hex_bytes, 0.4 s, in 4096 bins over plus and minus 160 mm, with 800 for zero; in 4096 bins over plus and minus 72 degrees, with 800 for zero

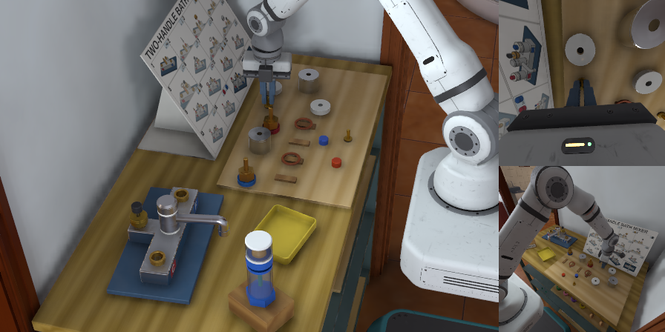R 4 1194 1635, 0 100 0, 99 0 -13, 7. Camera 1230, -2 65 76, 100 3 0

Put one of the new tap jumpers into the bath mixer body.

77B7DD61D7FE7FF7C0FFE
